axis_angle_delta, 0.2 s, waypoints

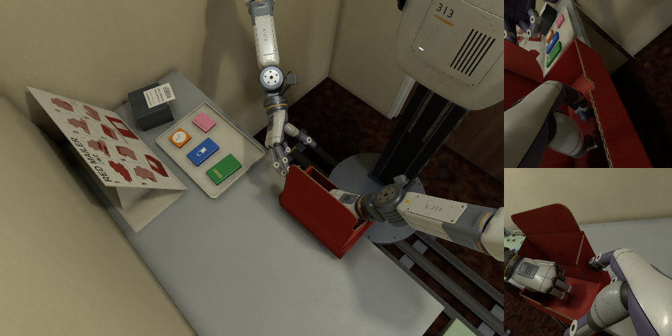R 413 -134 948, -13 82 -55, 98 18 4, 96, tips 15 -10 124, 22 106 124, 6 104 125, -10 40 66, -21 39 59. L 435 16 839, 24 1 -97, -13 99 -2, 22, tips 16 -29 124, 23 -64 125, 6 -68 125, -10 -40 66, -21 -39 59. Base. Camera 760 143 1725, -27 -39 -88, -74 67 -8

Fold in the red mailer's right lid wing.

right position: 0.2 2.4 0.2; rotation: -0.48 -0.04 -0.87 7.4; thumb: 0.0 0.0 0.1; index: 0.3 -0.4 0.1; middle: 0.0 0.0 0.0; ring: 0.0 0.0 -0.1; little: 0.0 0.1 -0.1
left position: 0.1 0.3 -1.4; rotation: 0.94 0.33 0.06 0.9; gripper: 3.6; thumb: -0.1 0.4 0.0; index: 0.4 -1.9 0.3; middle: 0.0 0.0 0.0; ring: 0.0 0.0 0.0; little: 0.0 0.0 -0.1
base: 0.0 0.0 0.0
